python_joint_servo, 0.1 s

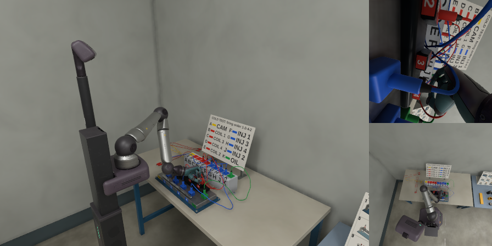R joints -24 76 -31 130 25 -73 -29, 453 -180 104, 33 -82 -47, 94 33 8, 1, tips 14 36 105, 19 59 108, 6 45 62, -10 43 56, -22 41 51. Torso joints 806. Base. Camera -355 -1091 903, 57 76 -32, 79 -61 -4
arm.servo_j([-0.411, 1.334, -0.541, 2.260, 0.439, -1.277, -0.498])
arm.gripper.move(0.001)
arm.move_thumb(0.014, 0.036, 0.105)
arm.move_index(0.019, 0.059, 0.108)
arm.move_middle(0.006, 0.045, 0.062)
arm.move_ring(-0.010, 0.043, 0.056)
arm.move_little(-0.022, 0.041, 0.051)
torso.move(0.806)
base.move(0.000, 0.000, 0.000)

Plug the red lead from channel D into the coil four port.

arm.servo_j([-0.401, 1.364, -0.528, 2.244, 0.450, -1.291, -0.492])
arm.gripper.move(0.000)
arm.move_thumb(0.020, 0.053, 0.096)
arm.move_index(0.022, 0.040, 0.096)
arm.move_middle(0.006, 0.045, 0.063)
arm.move_little(-0.021, 0.041, 0.051)
